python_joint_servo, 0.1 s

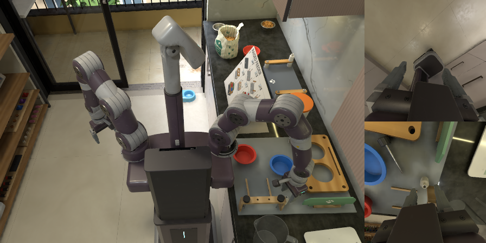R joints 123 20 31 110 0 19 -52, -115 -461 95, 0 0 -100, -94 -34 0, 46. L joints 45 19 14 136 0 10 -5, 238 369 120, 0 0 -100, 64 -77 0, 94. Torso joints 767. Base. Camera -653 -27 1260, 64 1 -77, -4 -100 -4
right.servo_j([2.142, 0.350, 0.542, 1.913, -0.008, 0.334, -0.913])
right.gripper.move(0.046)
left.servo_j([0.790, 0.336, 0.250, 2.371, -0.004, 0.180, -0.095])
left.gripper.move(0.094)
torso.move(0.767)
base.move(0.000, 0.000, 0.000)

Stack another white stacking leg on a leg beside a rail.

right.servo_j([2.142, 0.349, 0.541, 1.913, -0.011, 0.335, -0.910])
